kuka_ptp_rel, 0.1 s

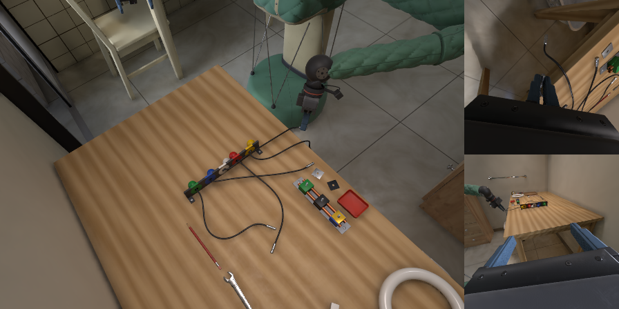R joints 33 67 -28 122 -53 37 -59, 680 -246 948, 35 92 -16, 93 -32 18, 110. L joints 111 98 -121 135 -125 73 165, 543 542 759, 43 19 -88, 75 48 46, 8. Torso joints 476. Camera 1080 892 1642, -27 -43 -86, -74 66 -10

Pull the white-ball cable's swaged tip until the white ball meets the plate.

L: GRIP(0.0)
